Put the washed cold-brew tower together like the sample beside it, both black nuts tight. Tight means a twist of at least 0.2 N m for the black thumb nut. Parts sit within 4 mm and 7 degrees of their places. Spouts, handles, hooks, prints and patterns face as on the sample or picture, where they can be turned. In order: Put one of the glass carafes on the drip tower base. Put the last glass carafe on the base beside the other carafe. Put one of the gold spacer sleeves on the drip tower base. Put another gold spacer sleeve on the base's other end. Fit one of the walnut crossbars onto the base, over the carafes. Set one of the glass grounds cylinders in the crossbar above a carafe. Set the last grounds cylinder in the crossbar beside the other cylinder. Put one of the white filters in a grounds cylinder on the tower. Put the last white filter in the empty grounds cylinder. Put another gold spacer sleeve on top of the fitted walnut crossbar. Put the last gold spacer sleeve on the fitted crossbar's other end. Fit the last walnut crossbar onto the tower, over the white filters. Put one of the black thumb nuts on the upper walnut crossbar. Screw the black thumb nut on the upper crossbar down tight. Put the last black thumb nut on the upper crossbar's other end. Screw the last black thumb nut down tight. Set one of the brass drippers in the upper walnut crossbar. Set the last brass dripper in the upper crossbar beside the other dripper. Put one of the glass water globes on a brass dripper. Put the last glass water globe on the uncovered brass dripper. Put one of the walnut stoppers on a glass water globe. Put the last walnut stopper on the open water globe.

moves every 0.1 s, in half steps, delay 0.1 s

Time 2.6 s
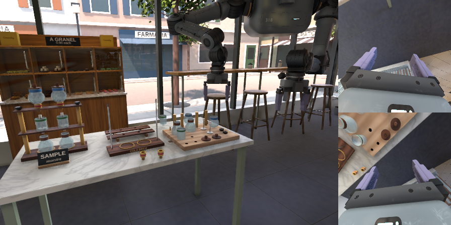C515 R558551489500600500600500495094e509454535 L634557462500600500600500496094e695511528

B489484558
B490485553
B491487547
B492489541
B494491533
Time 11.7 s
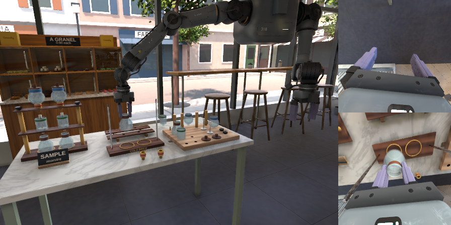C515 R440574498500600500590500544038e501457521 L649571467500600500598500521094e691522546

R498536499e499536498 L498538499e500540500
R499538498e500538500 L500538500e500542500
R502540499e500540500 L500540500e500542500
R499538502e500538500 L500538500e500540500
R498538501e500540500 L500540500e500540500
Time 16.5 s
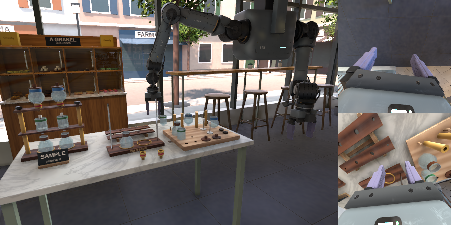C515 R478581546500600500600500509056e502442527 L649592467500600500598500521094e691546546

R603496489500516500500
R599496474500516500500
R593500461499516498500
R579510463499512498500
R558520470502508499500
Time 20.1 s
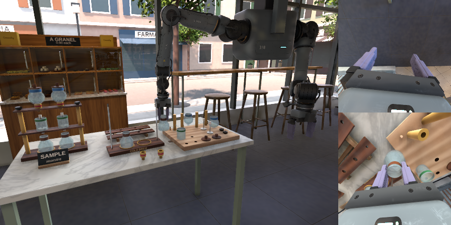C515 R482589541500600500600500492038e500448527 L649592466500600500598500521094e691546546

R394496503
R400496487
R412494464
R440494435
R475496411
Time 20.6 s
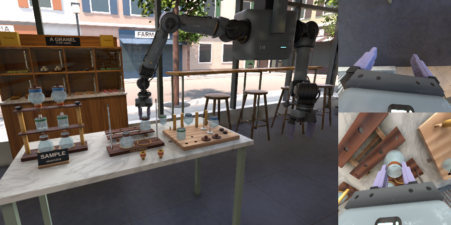C515 R456588537500600500600500493038e499455526 L649592467500600500598500521094e691546546

R508498401
R526500400
R532508415
R530518434
R520528463
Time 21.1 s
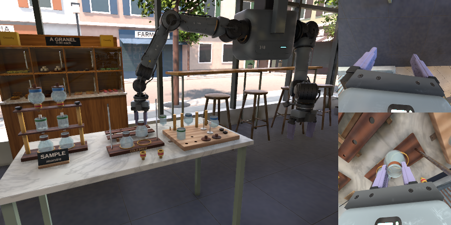C515 R459589512500600500600500492038e500455524 L649592466500600500598500521094e691546546

R508532485
R501522498
hold
hold
hold
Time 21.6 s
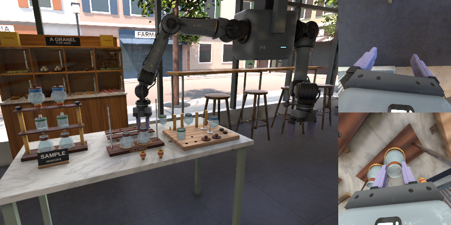C515 R461595508500600500600500492038e499459524 L649592466500600500598500521094e691546546

R500498500
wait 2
R500502500
R502506501
R502512501
R500514500
R498510501
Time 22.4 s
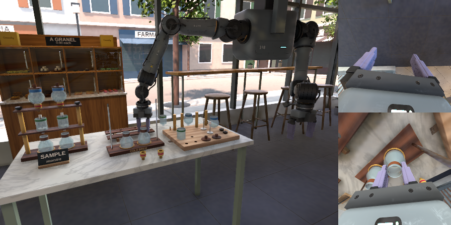C515 R462597509500600500600500492038e499461523 L649592466500600500598500521094e691546546

hold
R500500500
hold
R500502500500500500514
hold
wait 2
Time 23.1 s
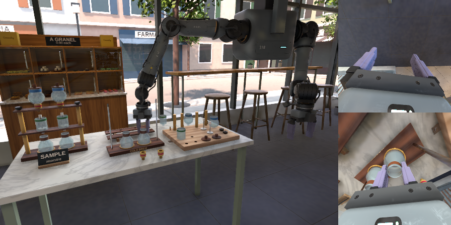C515 R461598509500600500600500492039e499462523 L649592466500600500598500521094e691546546

hold
hold
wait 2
R500472500
R501444498500500500484
R501422491504502499500
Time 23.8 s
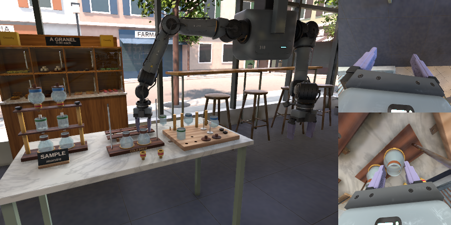C515 R462592509500600500600500492052e500456524 L649592466500600500598500521094e691546546

R511414480508504498500
R526426454512508498500
R539448428516510499500
R546470413518510497500
R553482413518510497500
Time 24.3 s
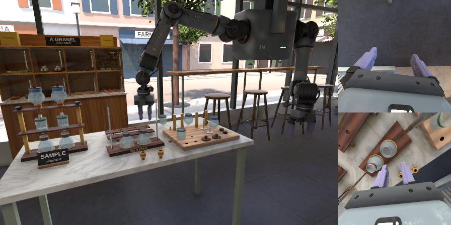C515 R468575496501599510599500486036e501445523 L649592466500600500598500521094e691546546

R564486436520512496500
R572486470524514495500
R579484513525516494500
R585480551525516494500
R579480574523514493500
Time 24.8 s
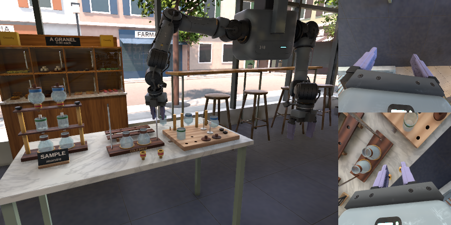C515 R489570490509594532596500472036e501453519 L649592466500600500598500521094e691546546

R571482589521512494500
R565482595519510494500
R561482596517510493500
R560484599517512493500
R560484599517512493500
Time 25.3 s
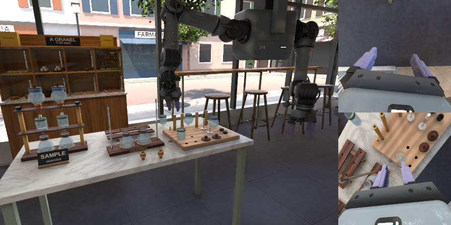C515 R508565515518587546593501462036e503441523 L649592466500600500598500521094e691546546

R561482596516510491500
R560482595516510491500
R560482595516510491500
R563482596516510491500
R560482595514512491500
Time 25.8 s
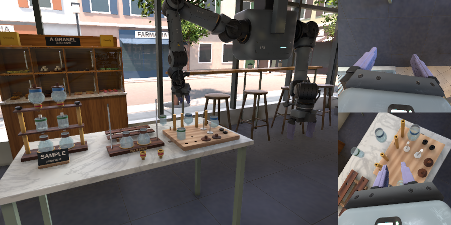C515 R525561541530577556589500454036e504434526 L649592466500600500598500521094e691546546

R560482595514512491500
R560482593516510491500
R559484591516510491500
R551494577512508492500
R540508561509506495500
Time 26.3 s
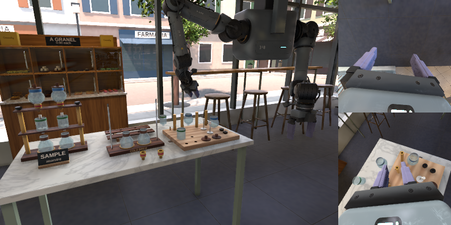C515 R541557566541567562584500445036e504435527 L649592466500600500598500521094e691546546

R524522537505504496500
R511532515
R501522502
hold
hold
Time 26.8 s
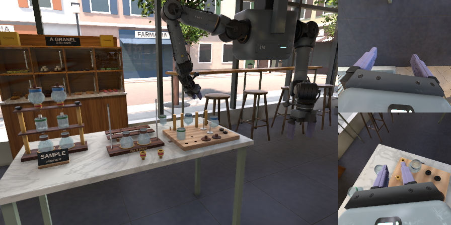C515 R544562571543564563583500444036e502442526 L649592466500600500598500521094e691546546

R500500500
R500502500
R500510500e499512498 L500510500e500510500
R500526500e501528498 L500526500e500526500
R500540500e499542498 L500540500e500538500
R500548500e498550499 L500548500e500542500
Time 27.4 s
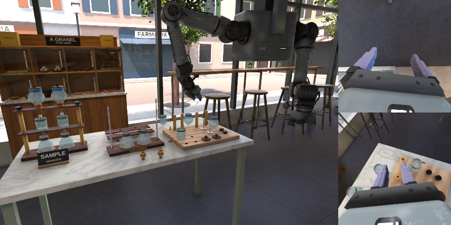C515 R544566571543564563583500444036e502447525 L649596466500600500598500521094e691551546

R500550500e498552499 L500548500e500542500
R500544500e499546498 L500544500e501542502
R501534502e500536500 L500536500e500540500
R500522500e503522503 L500522500e500536500
hold
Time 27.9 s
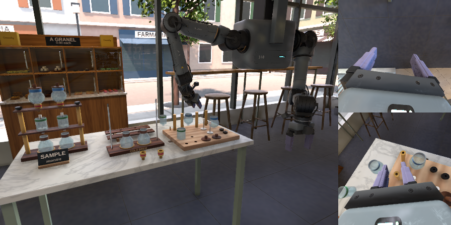C515 R544578571543564563583500444036e502458525 L649608466500600500598500521094e691562546

hold
hold
hold
hold
R501528502
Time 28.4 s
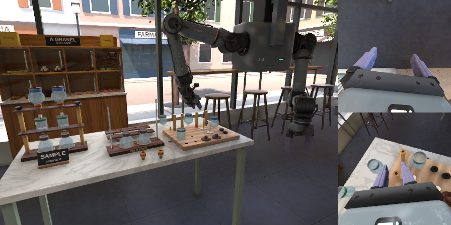C515 R544578571543564563583500444036e502458525 L649608466500600500598500521094e691562546

R500554500
R502558499
R502550499500500500473
R500530500
R498512501
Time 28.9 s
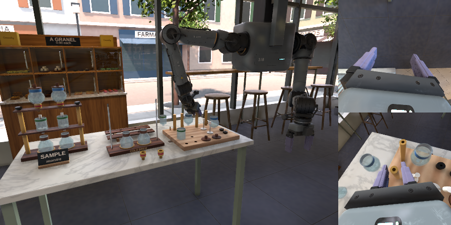C515 R545591571543564563583500444035e500471524 L649608466500600500598500521094e691562546

hold
hold
hold
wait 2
R502478499
R502454499
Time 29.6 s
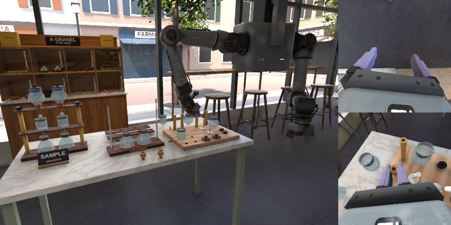C515 R544591571543564563583500444019e500472524 L649608466500600500598500521094e691562546

R498444499
R494444500502498499500
R471450507502490499500
R440456514500480500500
R413462516500470500500
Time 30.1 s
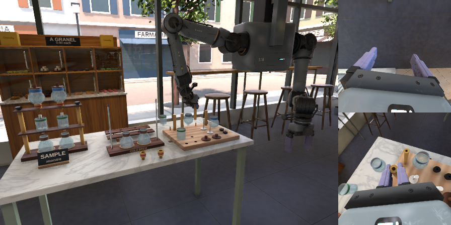C515 R540577572540564566586500448018e502457525 L649608466500600500598500521094e691562546

R397464519500464500500
R393468520500462500500
R392470516501462502500
R393470512502460501500
R397470504500460500500
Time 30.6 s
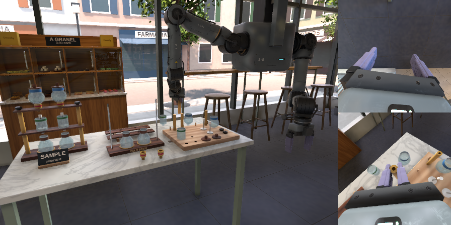C515 R509566577512564576599500484018e507447522 L649608466500600500598500521094e691562546

R401468492500462500500
R404468481500462500500
R410468471500462500500
R414468464501462502500
R419468454501462502500
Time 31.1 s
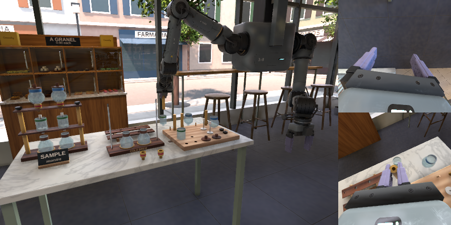C515 R483558572485564575598500520018e511440519 L649608466500600500598500521094e691562546

R422466444500462500500
R424464437500462500500
R428466430500462500500
R430466421501462502500
R433464416501462502500
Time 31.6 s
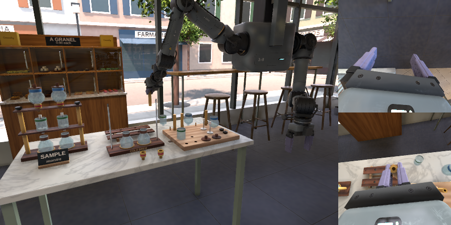C515 R464549556461564566586499551018e515435516 L649608466500600500598500521094e691562546

R434464415500462500500
R434464415500462500500
R434464414498462501500
R436464413498462501500
R436464413500462500500
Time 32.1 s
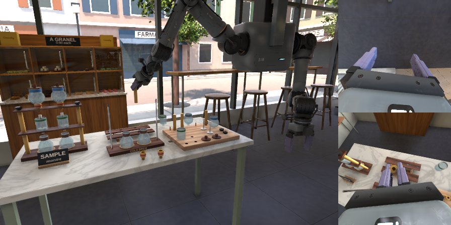C515 R443538530439564546559500580018e521429513 L649608466500600500598500521094e691562546

R436464413500462500500
R438464412500462500500
R438464412498462501500e507494496
R438464412498462501500e505498494
R441466416500462500500
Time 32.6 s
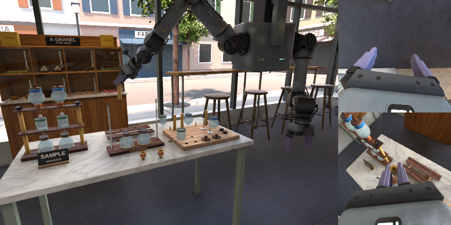C515 R426528506426565521527500596018e523427512 L649608466500600500598500521094e691562546

R451480429500468500500
R462496445498476501500
R477518467498484501500
R491530486
R499524498500498500500
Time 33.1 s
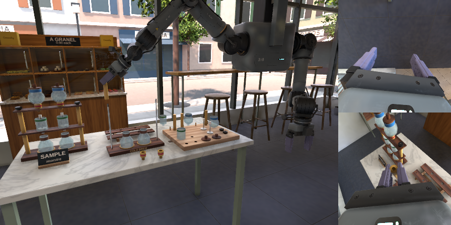C515 R417528493424564506508500600018e520431512 L649608466500600500598500521094e691562546

R500508500
hold
hold
R500500500
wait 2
R506500492
R510502484
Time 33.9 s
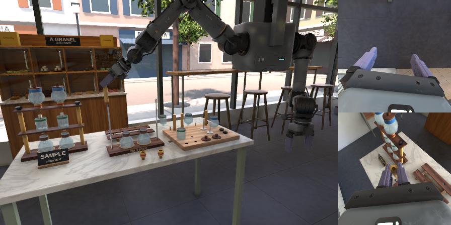C515 R417530493424564506507500600018e519432512 L649608466500600500598500521094e691562546

R510502486
R507504489
R504504493
R501506498
R500510500
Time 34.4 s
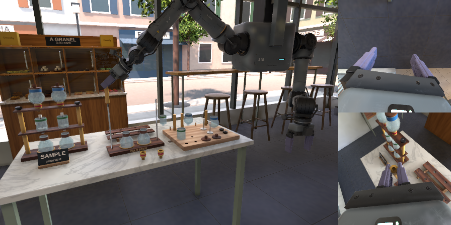C515 R419531490424564506507500600018e519433511 L649608466500600500598500521094e691562546

R500514500
R500518500
R500518500
R500518500
R500516500
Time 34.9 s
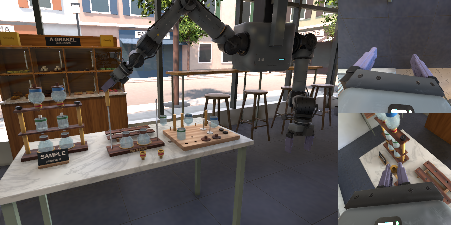C515 R419536490424564506507500600018e517436510 L649608466500600500598500521094e691562546

hold
hold
R500500500
hold
R500504500
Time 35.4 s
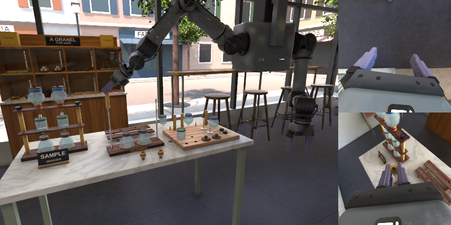C515 R419537490424564506507500600018e516437510 L649608466500600500598500521094e691562546

R500524500
R500550500e486534488
R500572500
R500580500 L500500500
R502584499
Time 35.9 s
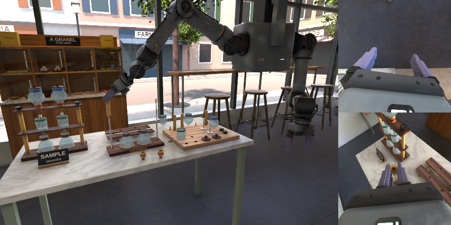C515 R419552490424565506508500600018e512447508 L649608466500600500598500521094e691562546

R502586499
R500586500
R500584500
R500584500
R500584500
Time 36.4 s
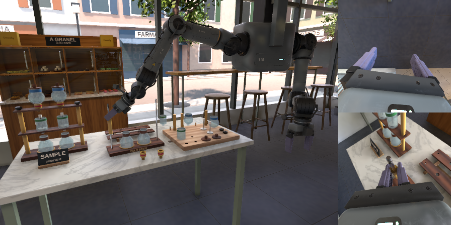C515 R419573490424564506508500600018e505463510 L649608466500600500598500521094e691562546

R501580498
R500572500
R500552500
R500532500
hold
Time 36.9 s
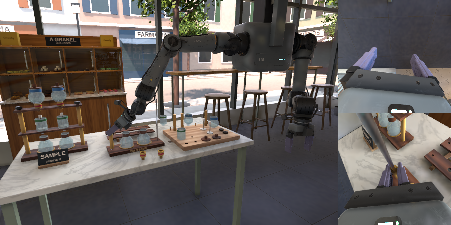C515 R419593490424564506507500600018e500485519 L649608466500600500598500521094e691562546

R502502499
hold
hold
R500502500500500500514
hold
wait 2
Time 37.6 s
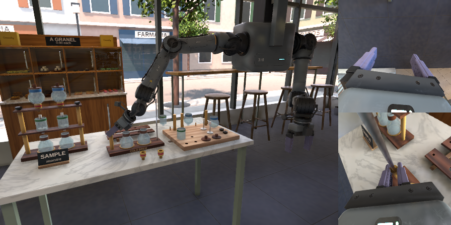C515 R419593490424564506507500600030e500486519 L649608466500600500598500521094e691562546

hold
hold
hold
hold
R520486498
R539472497
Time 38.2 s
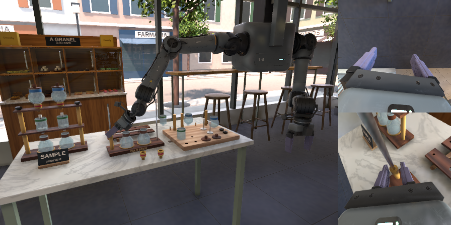C515 R421592490424564505507500600032e501484518 L649608467500600500598500521094e691562546

R541468496
R535476498
R519488500
hold
hold
